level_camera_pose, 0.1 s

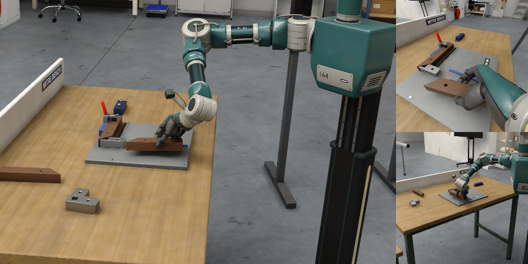R -88 733 1748, -57 82 -4, -7 1 100, 32, tips 15 22 124, 24 69 125, 7 70 125, -10 43 56, -22 42 51. Base. Camera 793, 2 37 93, 100 -5 0
R478683687443582496493501600032t500500500i500500500m500500500r500500500l500500500 B500500500

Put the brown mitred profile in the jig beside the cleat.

R478684695443582501503501600017t504530490i498484496m499485495l501499501
